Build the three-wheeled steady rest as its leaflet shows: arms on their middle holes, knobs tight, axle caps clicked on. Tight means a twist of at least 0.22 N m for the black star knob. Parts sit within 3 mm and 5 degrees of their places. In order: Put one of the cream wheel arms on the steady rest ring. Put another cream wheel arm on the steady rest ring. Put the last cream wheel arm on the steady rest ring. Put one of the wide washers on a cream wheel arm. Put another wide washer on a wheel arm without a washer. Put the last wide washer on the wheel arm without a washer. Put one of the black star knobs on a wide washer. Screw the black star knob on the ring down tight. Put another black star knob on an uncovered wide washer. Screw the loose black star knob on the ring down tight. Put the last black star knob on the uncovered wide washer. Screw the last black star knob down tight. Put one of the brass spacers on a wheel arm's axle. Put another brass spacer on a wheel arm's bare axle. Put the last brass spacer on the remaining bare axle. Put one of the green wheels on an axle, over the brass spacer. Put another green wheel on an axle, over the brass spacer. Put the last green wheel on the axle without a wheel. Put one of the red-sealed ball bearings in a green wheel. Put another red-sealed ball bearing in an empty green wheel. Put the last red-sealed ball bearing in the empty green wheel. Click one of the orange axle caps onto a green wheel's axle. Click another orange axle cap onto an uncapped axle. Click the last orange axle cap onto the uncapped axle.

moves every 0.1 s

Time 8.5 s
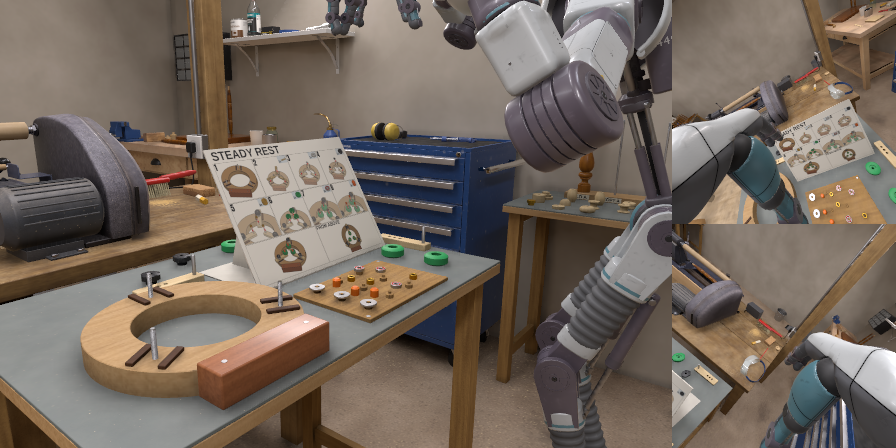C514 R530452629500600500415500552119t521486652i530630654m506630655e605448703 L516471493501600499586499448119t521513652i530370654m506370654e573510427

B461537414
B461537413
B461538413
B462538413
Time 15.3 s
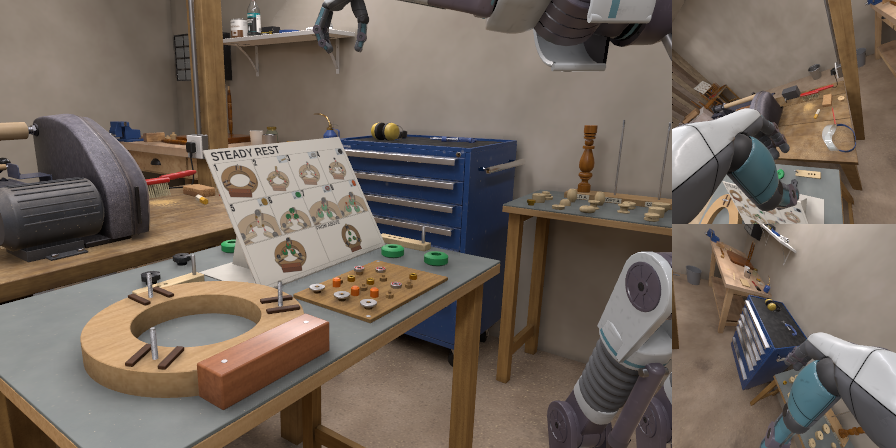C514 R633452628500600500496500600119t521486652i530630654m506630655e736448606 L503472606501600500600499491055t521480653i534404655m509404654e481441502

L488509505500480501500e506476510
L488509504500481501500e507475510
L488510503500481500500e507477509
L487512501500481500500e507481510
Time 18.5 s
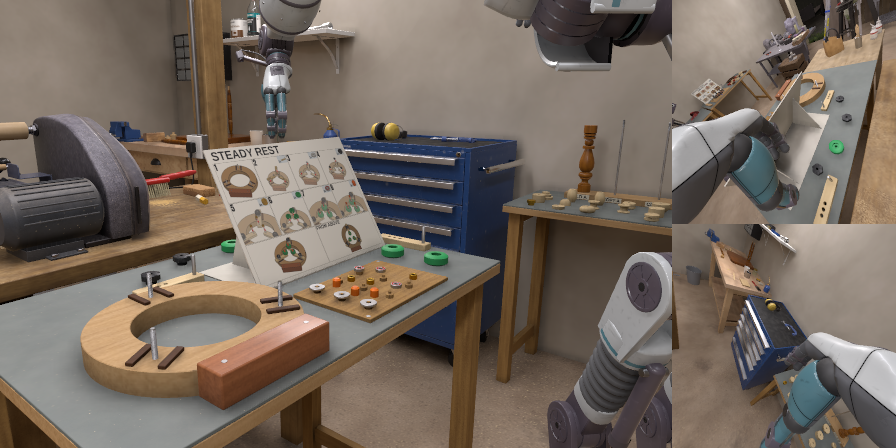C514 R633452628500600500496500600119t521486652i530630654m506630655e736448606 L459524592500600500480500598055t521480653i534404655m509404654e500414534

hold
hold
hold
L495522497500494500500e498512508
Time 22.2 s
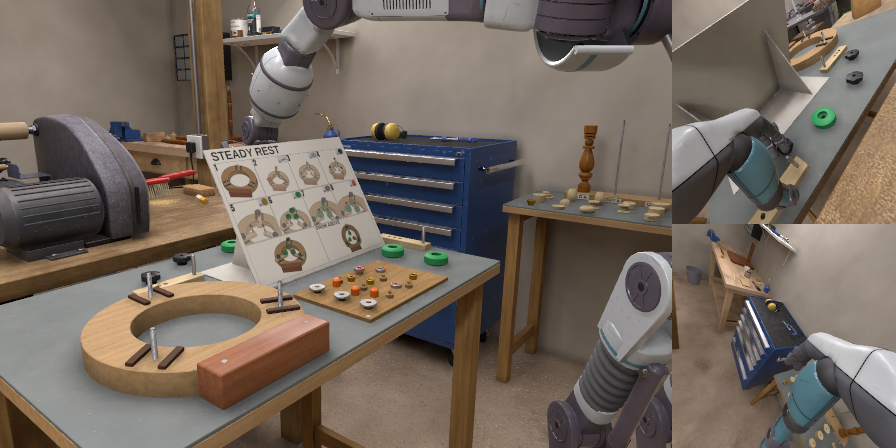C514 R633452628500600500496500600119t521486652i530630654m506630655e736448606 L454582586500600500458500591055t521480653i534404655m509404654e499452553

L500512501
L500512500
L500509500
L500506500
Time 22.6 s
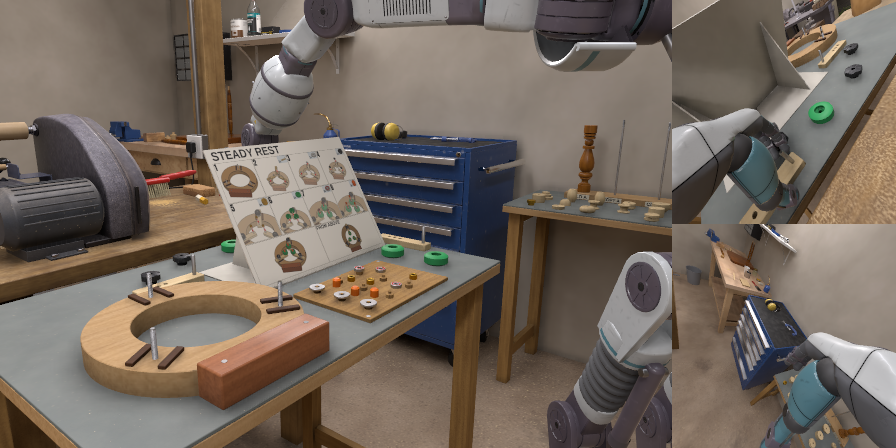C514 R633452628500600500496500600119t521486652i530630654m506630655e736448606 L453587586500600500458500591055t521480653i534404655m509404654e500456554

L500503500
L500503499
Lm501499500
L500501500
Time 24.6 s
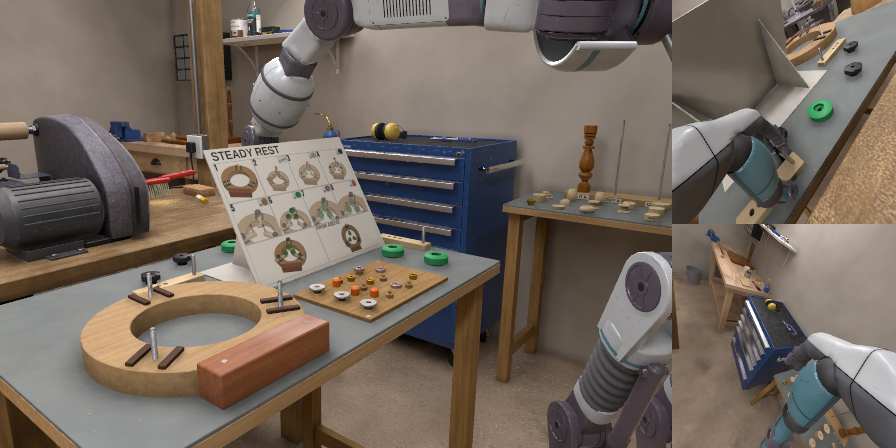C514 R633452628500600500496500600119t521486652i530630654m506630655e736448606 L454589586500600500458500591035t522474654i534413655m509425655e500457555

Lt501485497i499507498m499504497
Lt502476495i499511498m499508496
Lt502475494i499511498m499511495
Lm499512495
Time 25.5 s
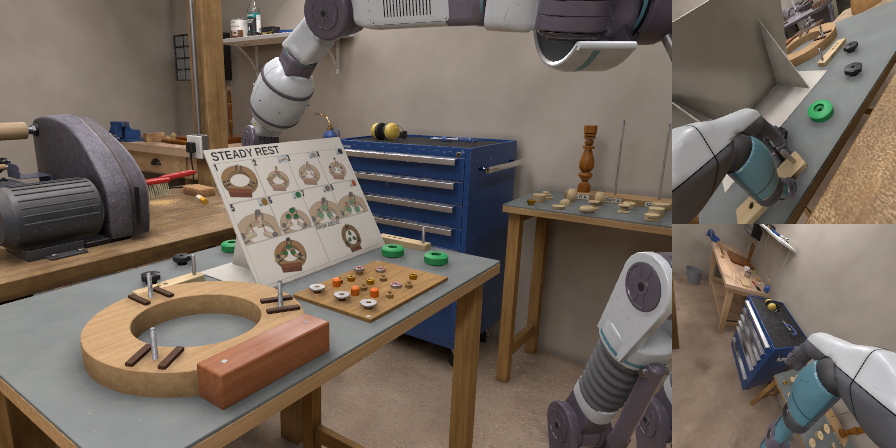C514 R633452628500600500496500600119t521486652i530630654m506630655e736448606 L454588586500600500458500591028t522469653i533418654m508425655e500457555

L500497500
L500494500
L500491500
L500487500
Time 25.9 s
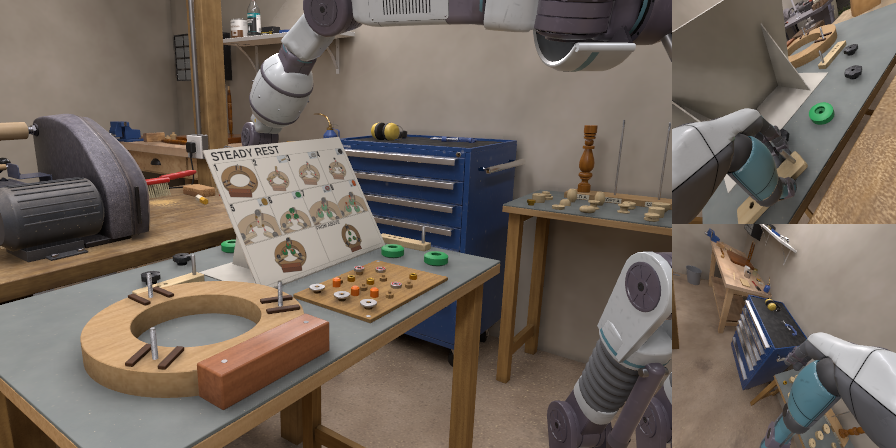C514 R633452628500600500496500600119t521486652i530630654m506630655e736448606 L453586586500600500459500591028t521469653i533418654m508425655e499455554

L500483500e501485499
L500476500500502500500
L500470500500505500500
L499462497499508500500
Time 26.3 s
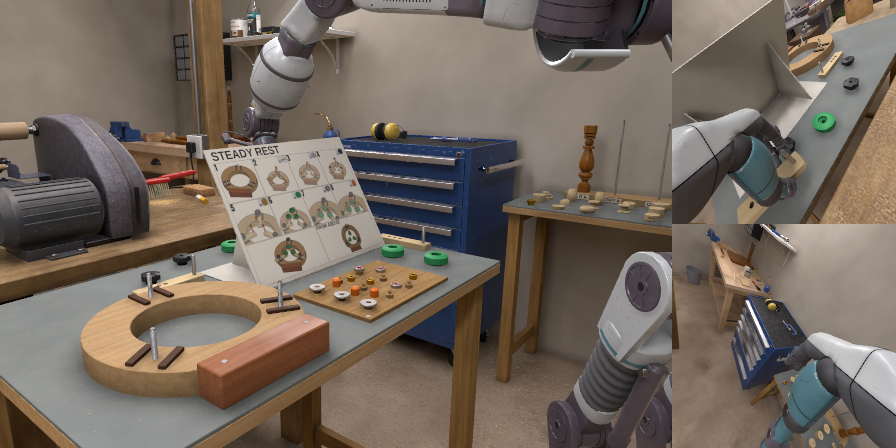C514 R633452628500600500496500600119t521486652i530630654m506630655e736448606 L453575586500600501463499593028t521469653i533418654m508425655e499446552

L497457494499511500500
L494453491500515500500
Re500501500 L492454488500518500500e503457482
L490459486499520500500
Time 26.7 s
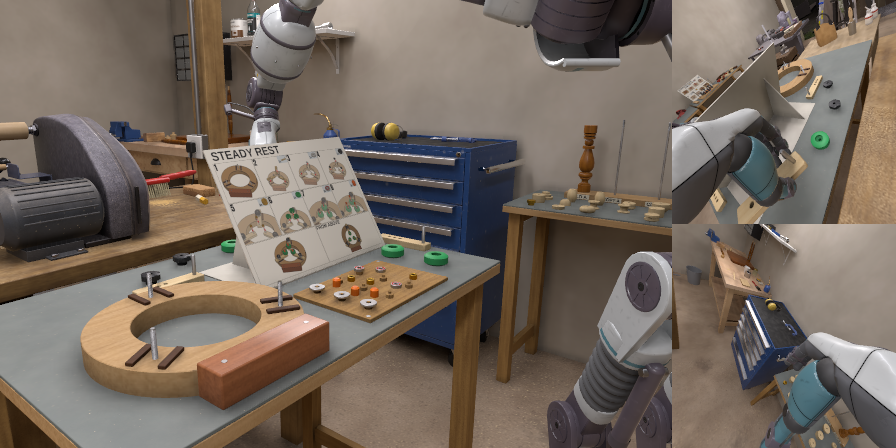C514 R633452628500600500496500600119t521486652i530630654m506630655e736448606 L451556582500600501485499599028t521469653i533418654m508425655e499429544

L489466485499520501500
L488473483499520501500
L487477483499520500500
L487481482499519500500
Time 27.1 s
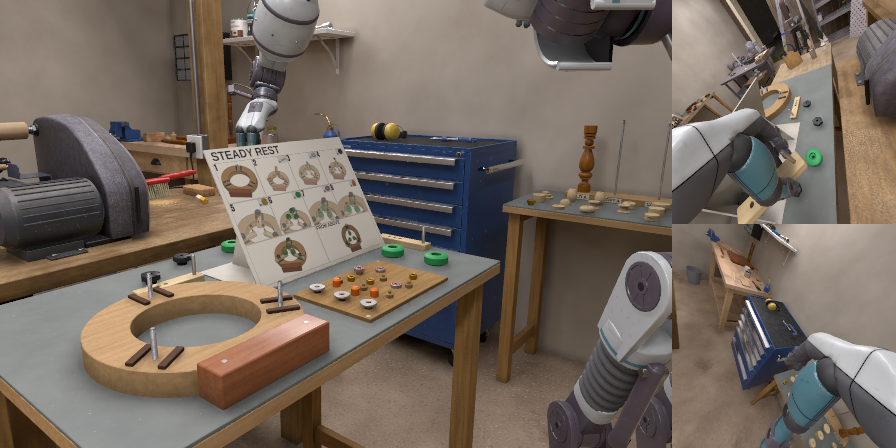C514 R633452628500600500496500600119t521486652i530630654m506630655e736448606 L445545575501600501515499599028t521469653i533418654m508425655e499415535

L487484482499519501500
L487486482499520501500e505478484
L486488482500520501500e505479484
L486490481500519501500
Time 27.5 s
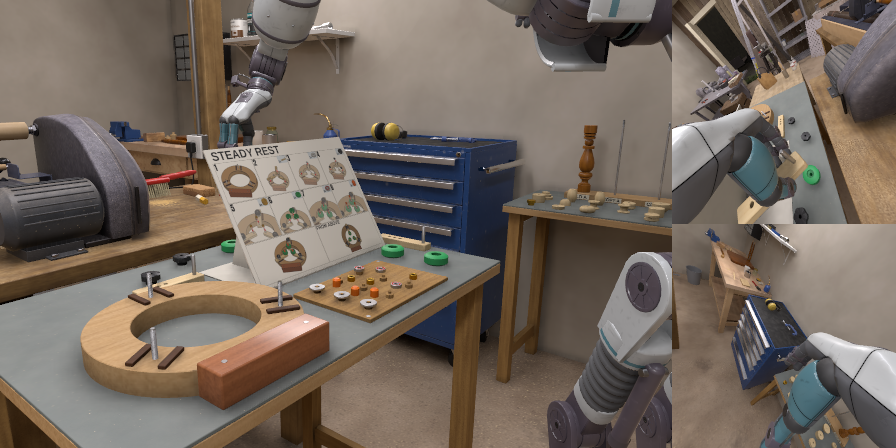C514 R633452628500600500496500600119t521486652i530630654m506630655e736448606 L440540567500600500542499591028t521469653i533418654m508425655e501407527

L485491481500519501500
L485493480499520500500
L485494480500520500500
L484495480500519501500
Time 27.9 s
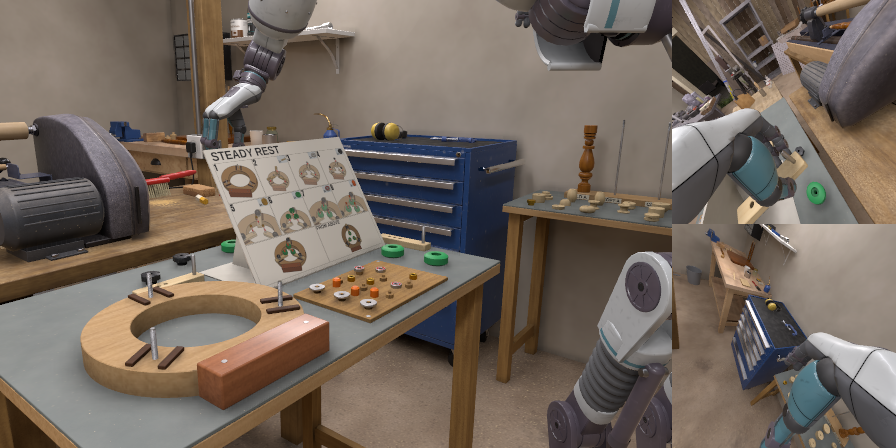C514 R632452628500600500496500600119t521486652i530630654m506630655e736448606 L433537559501600500567499575028t521469653i533418654m508425655e501400518

L484496480500519501500e504487484
L485497481500520501500e504488485
L484497481500520501500e503489484
L484497480500519501500e502491483
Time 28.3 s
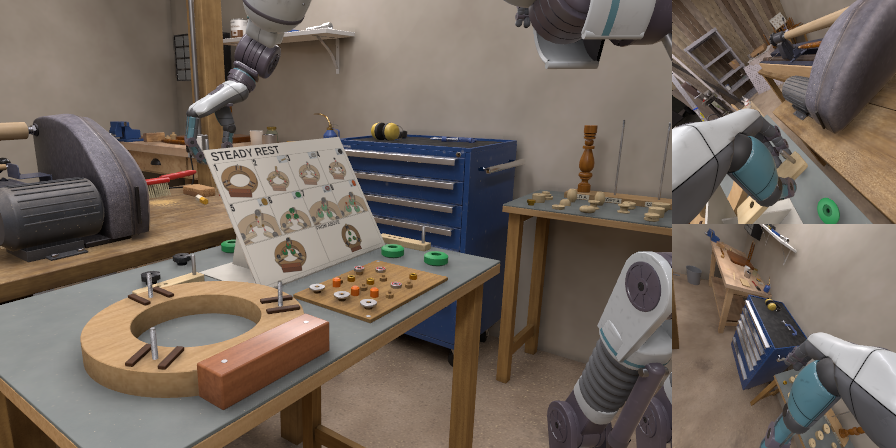C514 R633452628500600500496500600119t521486652i530630654m506630655e736448606 L427536552500600500583500555028t521469653i533418654m508425655e502395511

L484497480500519500500e502492482
L484498480500519500500e501494483
L483498481500520501500e501495483
L483499481501520501500e500496483
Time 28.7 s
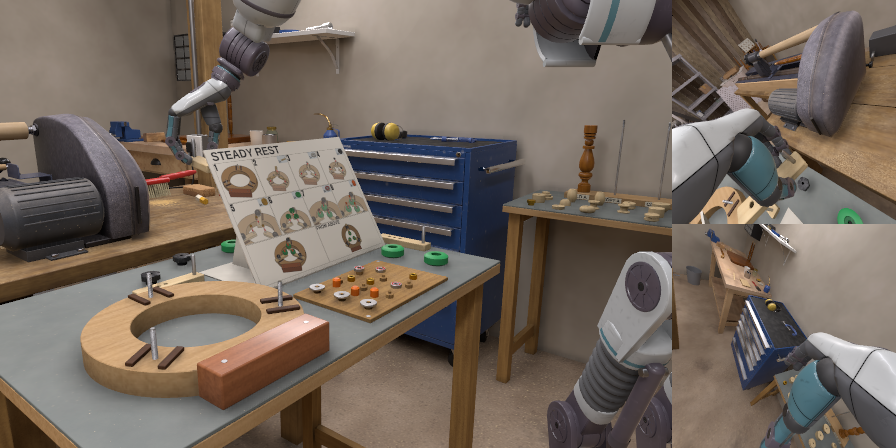C514 R633452628500600500496500600119t521486652i530630654m506630655e736448606 L419535543500600499597500526028t521469653i533418654m508425655e502393504

L484500480501519500500
L484499480500519500500
L484500480500519501500
L485500480501519501500
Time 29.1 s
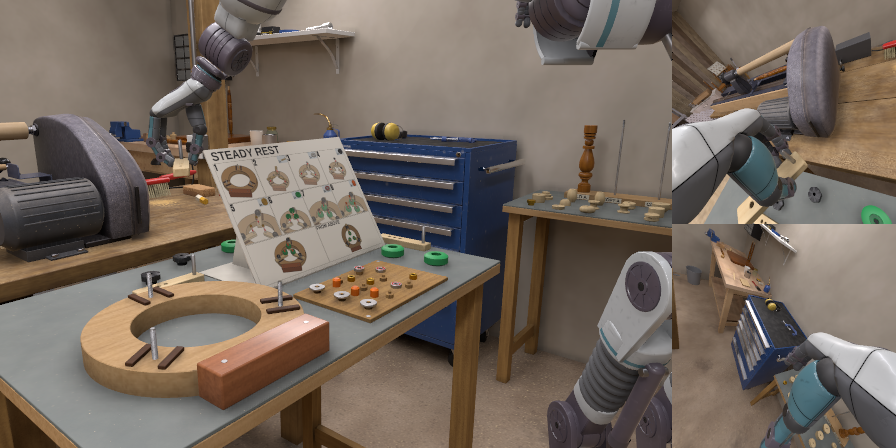C514 R633452628500600500496500600119t521486652i530630654m506630655e736448606 L413535536500600499600500501028t521469653i533418654m508425655e502393496

L485501480501519500500
L485501480500520500500
L486502480500520500500
L486501480500519501500
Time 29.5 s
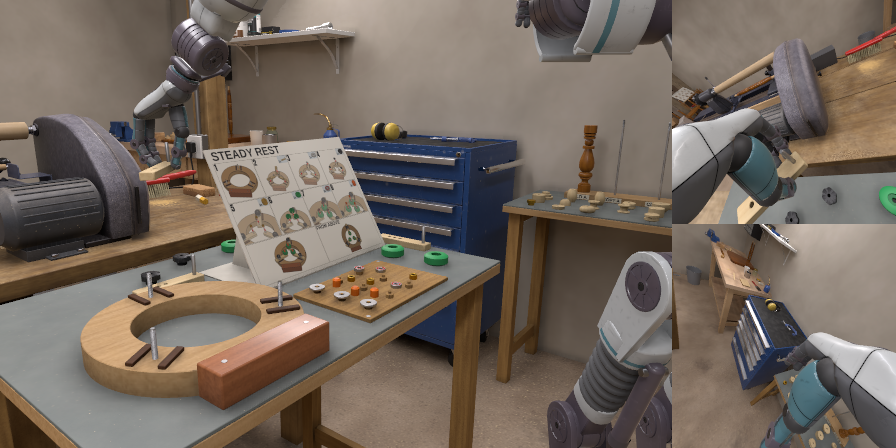C514 R633452628500600500496500600119t521486652i530630654m506630655e736448606 L407536526500600499595499468028t521469653i533418654m508425655e499395488

L487502479500519501500
L488503479501519500500
L489503479501519500500
L490503480500520500500
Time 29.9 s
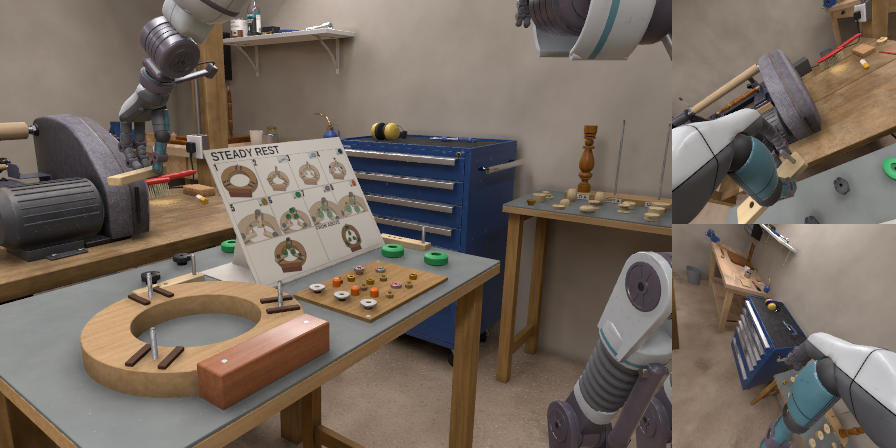C514 R633452628500600500496500600119t521486652i530630654m506630655e736448606 L402537518500600500582500443028t521469653i533418654m508425655e496400478

L490503479500520500500e493516482
L491503479500519500500t501478494m500514493
L493505478500519500500
L494505478500519500500
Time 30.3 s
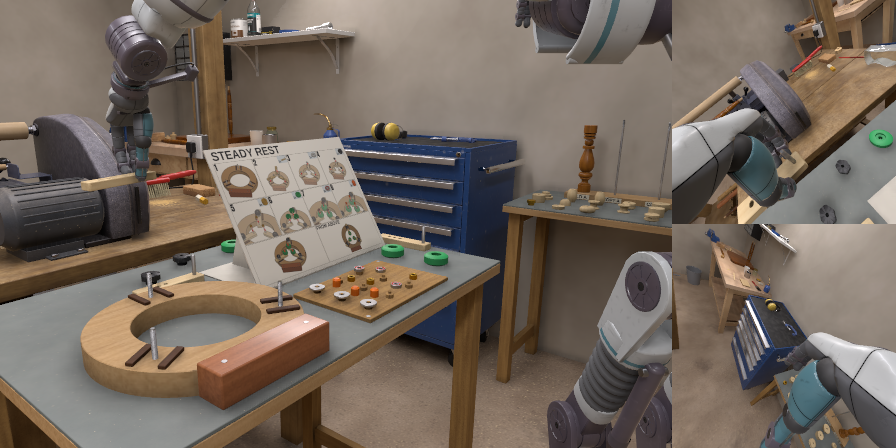C514 R633452628500600500496500600119t521486652i530630654m506630655e736448606 L399539510500600500565500424027t521470653i533418654m510425655e493407471

L495505478500519500500
L497505478500519500500
L499506478500520500500
L500507477500520500500
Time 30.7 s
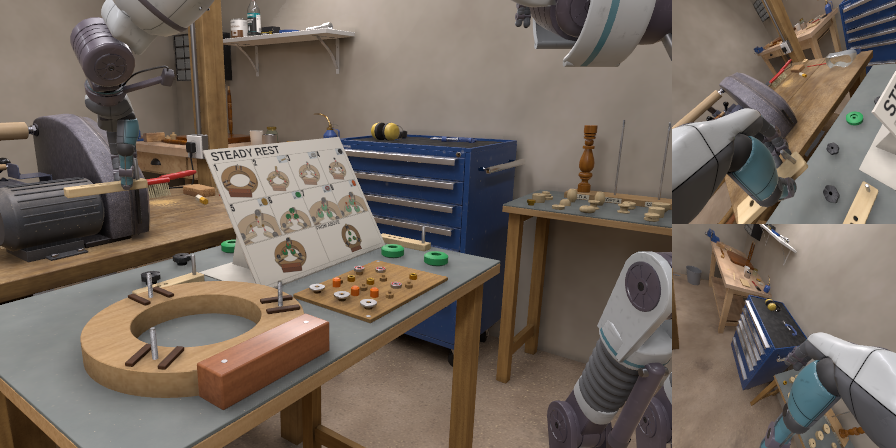C514 R633452628500600500496500600119t521486652i530630654m506630655e736448606 L397541500500600500537500407027t521470653i533419654m510425655e490416466

L501507477500519500500
L504507477500519500500
L506508476499519500500
L508508476499519500500
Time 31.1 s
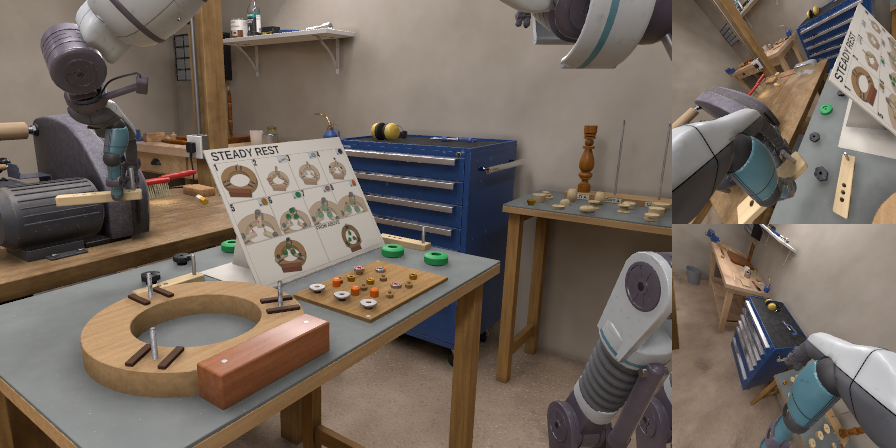C514 R632452628500600500496500600119t521486652i530630654m506630655e736448606 L398544491499600500513500401027t521470653i533419654m510425655e487424464

L510509476499520499500
L512510475500520499500
L512510476500518500500
L508506485500511500500
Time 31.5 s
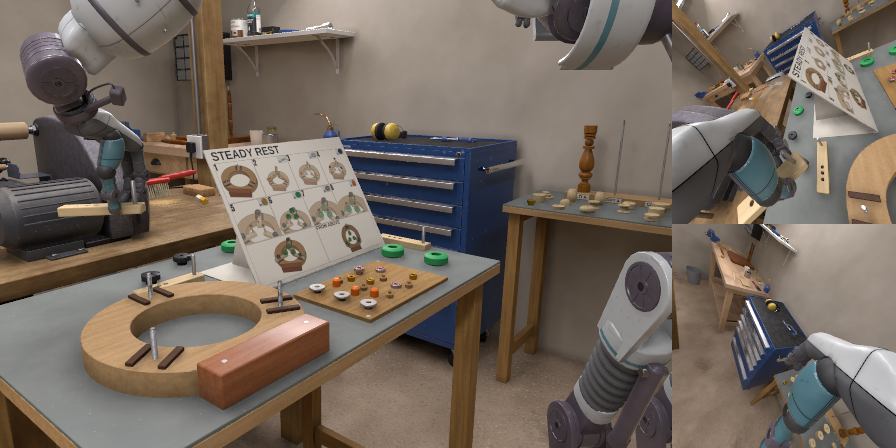C514 R632452628500600500496500600119t521486652i530630654m506630655e736448606 L403548480499600501482501402027t521470653i533419654m510425655e485431462

hold
hold
hold
L500500501499500500500t502477494m498514493
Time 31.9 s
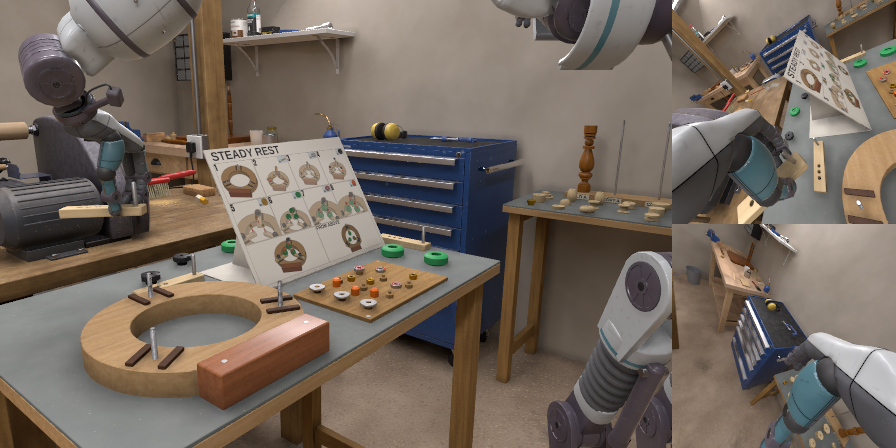C514 R633452628500600500496500600119t521486652i530630654m506630655e736448606 L404548479500600500481500402027t521470653i533419654m510425655e485432463

L500500500
L504502494500504500500
L511506484500512500500
L517510477500518500500
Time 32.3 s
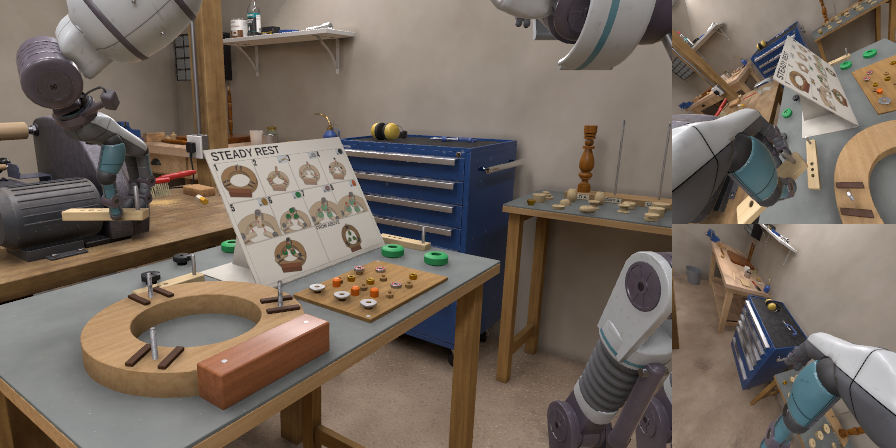C514 R633452628500600500496500600119t521486652i530630654m506630655e736448606 L407550475500600500470500405027t521470653i533419654m509425654e485433462

L520512474500520500500
L521513474500520500500
L523514474499520500500
L524514474499519499500
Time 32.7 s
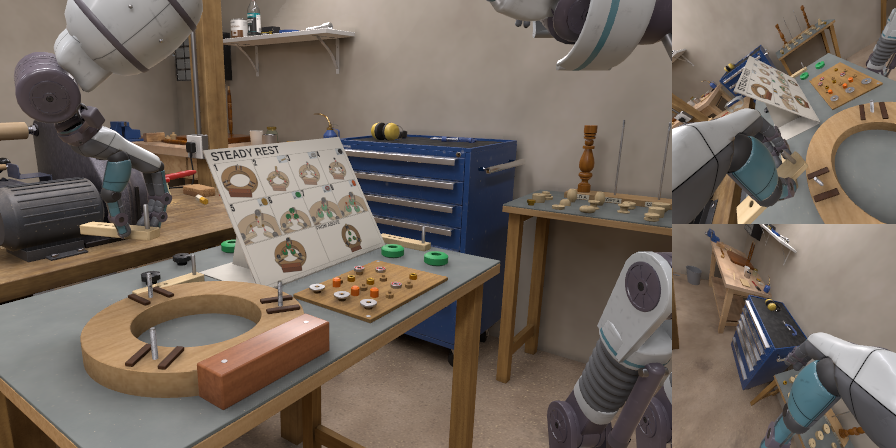C514 R632452628500600500496500600119t521486652i530630654m506630655e736448606 L416556464499600500444500417027t521470653i533419654m509425654e484436461

L525514475499520499500
L524515477499519500500
L522515480499518500500
L519513483499515499500
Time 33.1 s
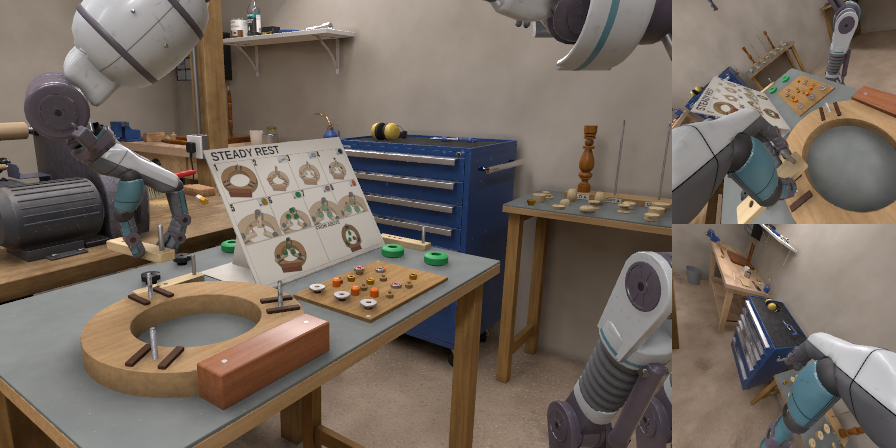C514 R633452628500600500496500600119t521486652i530630654m506630655e736448606 L425562455499600501424500435027t521470653i533419654m509425654e484437461

L514511488499512499500
L510510492499508500500
L507509494499505500500
L504506496
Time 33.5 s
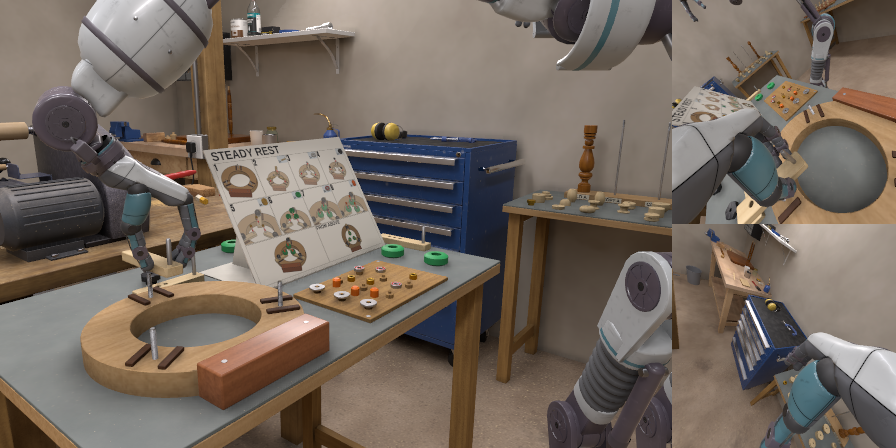C514 R633452628500600500496500600119t521486652i530630654m506630655e736448606 L429566451500600500417500444027t521470653i533419654m509425654e484438462

L502504498500501500500
hold
L501501500
L500501500
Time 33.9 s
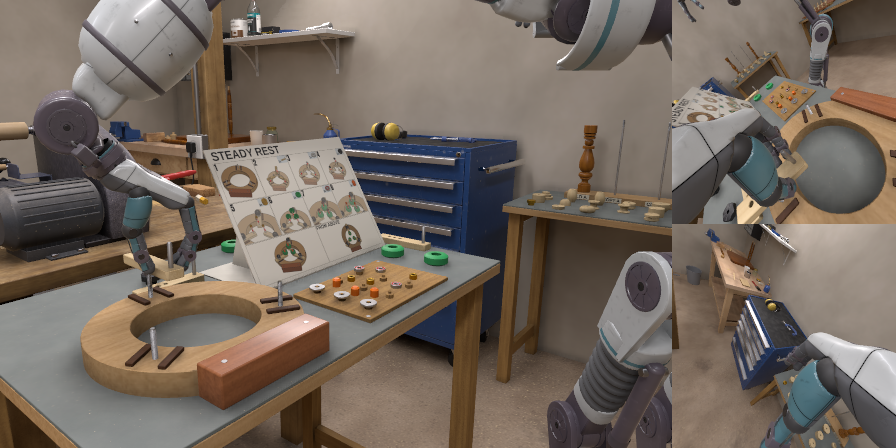C514 R633452628500600500496500600119t521486652i530630654m506630655e736448606 L430567451500600500417500444027t521470653i533419654m509425654e484439462

hold
hold
hold
L502501500500499499500
L504502499500498499500
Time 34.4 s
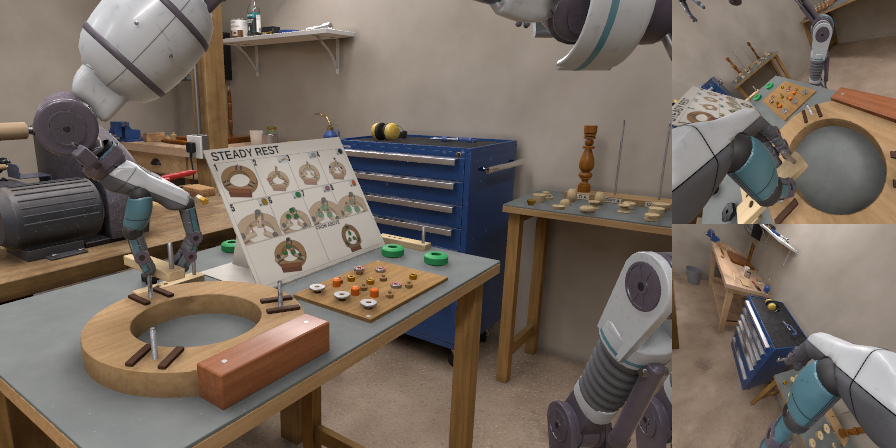C514 R633452628500600500496500600119t521486652i530630654m506630655e736448606 L430567451501600500418500443027t521470653i533419654m509425654e483439462

L504502498500498499500
L503502498
L502503499
L501503500
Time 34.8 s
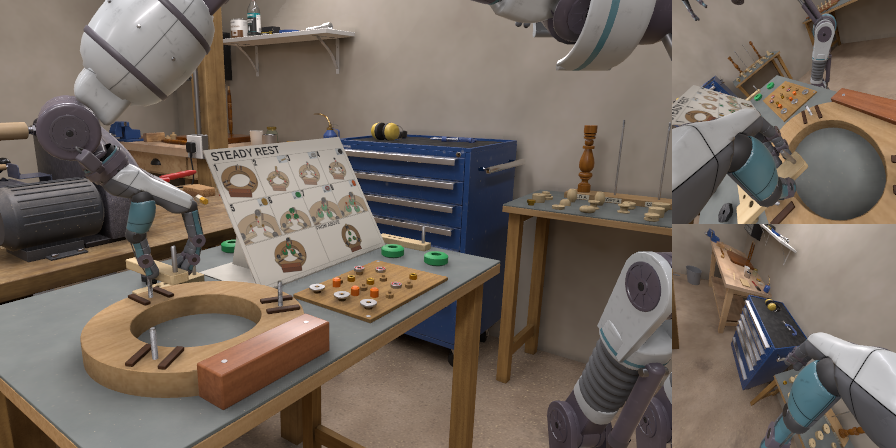C514 R633452628500600500496500600119t521486652i530630654m506630655e736448606 L431568450501600500418501442027t521470653i533419654m509425654e483440462

L500503500500499500500
L500504500
L500504500500500500500
L500504500
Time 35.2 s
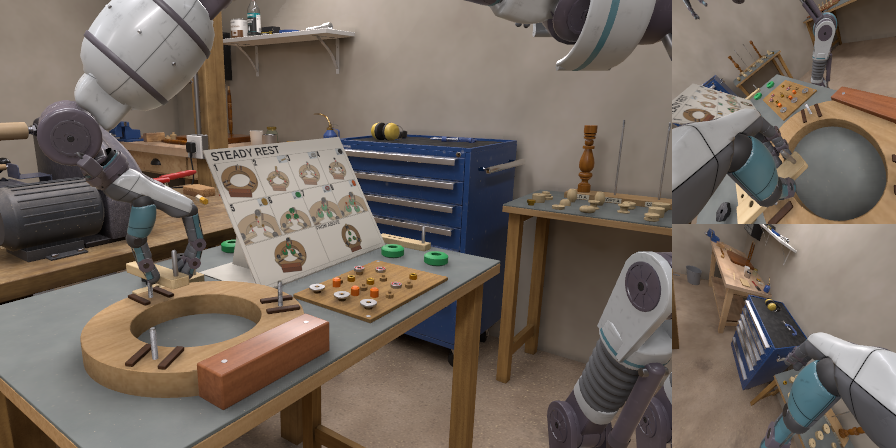C514 R633452628500600500496500600119t521486652i530630654m506630655e736448606 L431570450501600500419501442027t521470653i533419654m509425654e483441463

L500504500
L500504500
hold
L500501500
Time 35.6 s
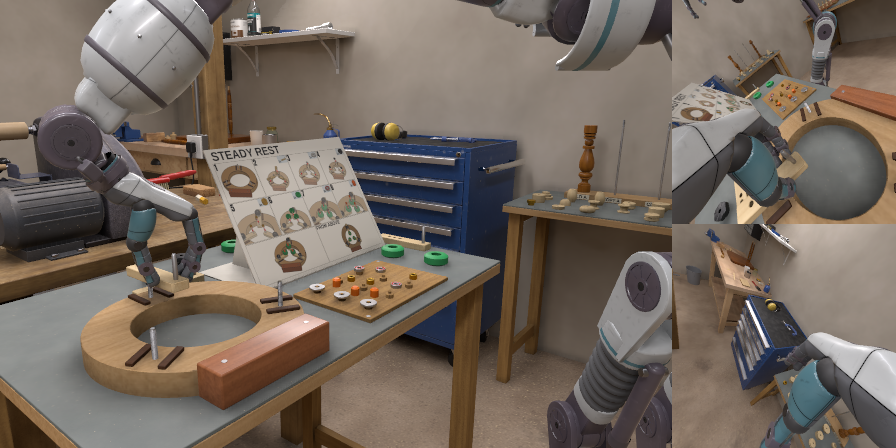C514 R633452628500600500496500600119t521486652i530630654m506630655e736448606 L431571450501600500419501442027t521470653i533419654m509425654e483442463

hold
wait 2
L500503500
L500506500
L501508500
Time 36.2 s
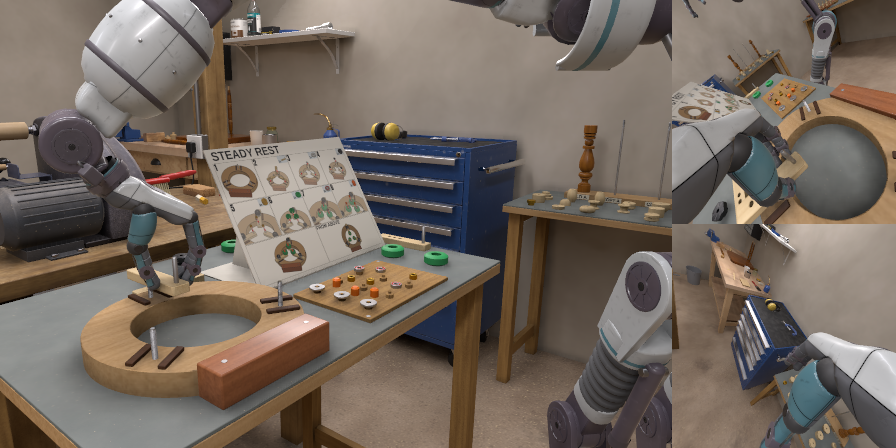C514 R633452628500600500496500600119t521486652i530630654m506630655e736448606 L431573450502600500419501442027t521470653i533419654m509425654e482444464

L500508500
L500509500
L500509500t503477494
L500508500
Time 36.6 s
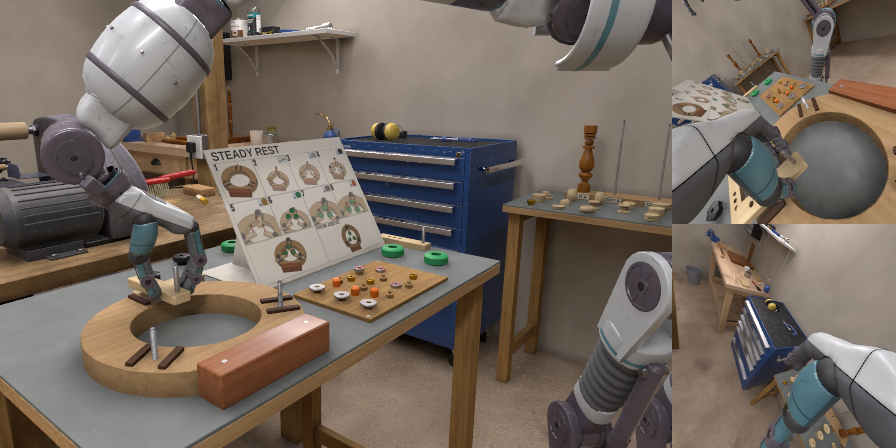C514 R633452628500600500496500600119t521486652i530630654m506630655e736448606 L431577450502600500419501442027t521470653i533419654m509425654e482447465

L499506499
L499505499
L500504500
hold
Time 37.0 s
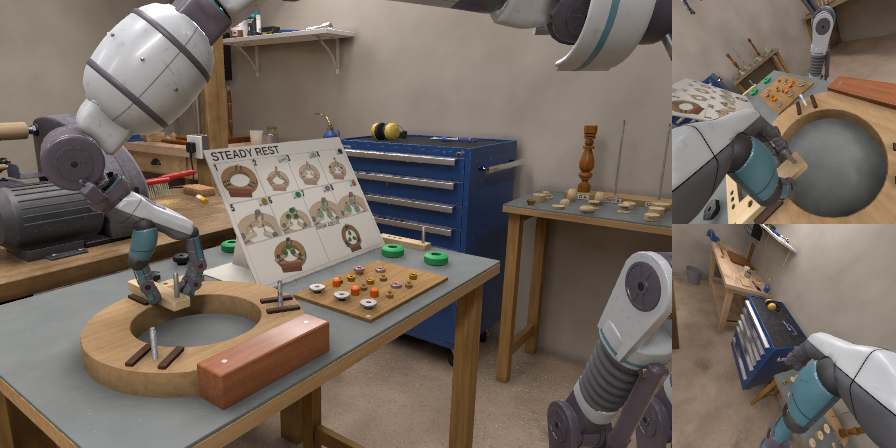C514 R633452628500600500496500600119t521486652i530630654m506630655e736448606 L431579450501600500419501442027t521470653i533419654m509425654e481449466

L501501500
L501502501
hold
L500503500
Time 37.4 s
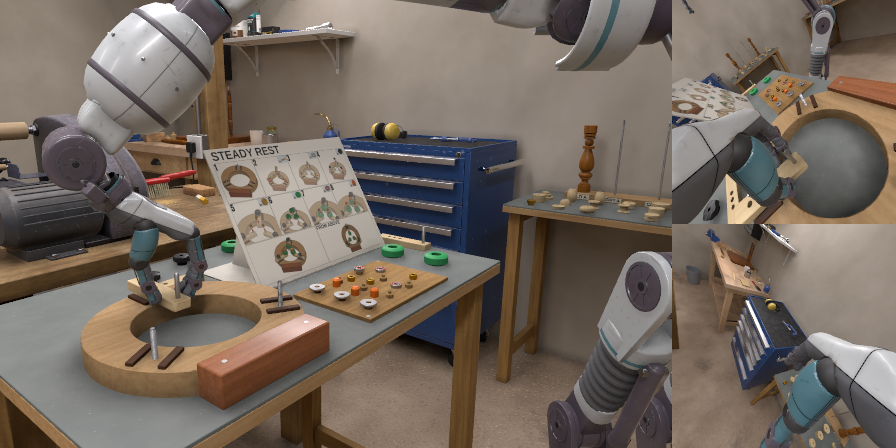C514 R633452628500600500496500600119t521486652i530630654m506630655e736448606 L431579450501600500419501442027t522470653i533419654m509425654e481449466

hold
L500503500
L500503500
hold
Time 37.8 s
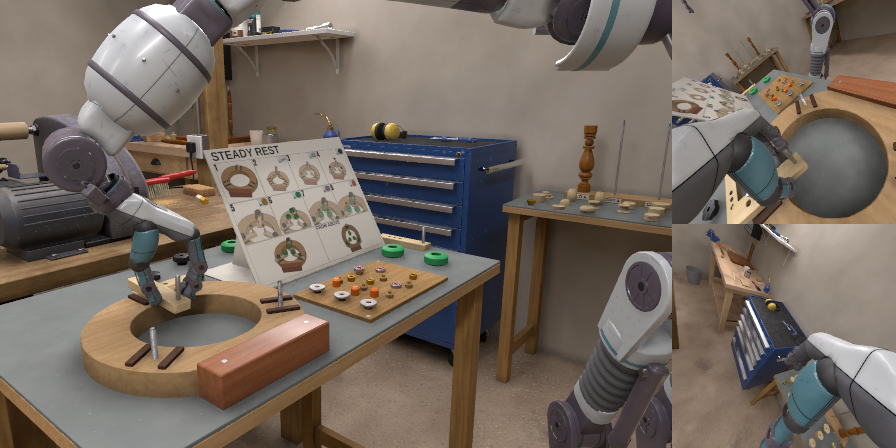C514 R633452628500600500496500600119t521486652i530630654m506630655e736448606 L431579450501600500419501442027t522470653i533419654m509425654e481450466

hold
hold
L499499501498500496500
L499495502496499494500
hold
